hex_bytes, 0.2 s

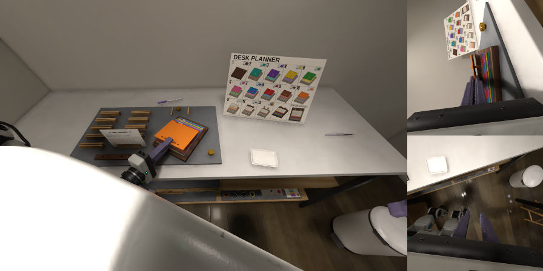R 406 311 50, 0 100 0, 91 0 -41, 30. L -139 465 338, 48 11 87, -5 99 -10, 2. Base. Head 24 52. Camera 1343, 0 78 62, 100 0 0

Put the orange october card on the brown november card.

800800800800800800C3F800837803800800800FFF800800800800800
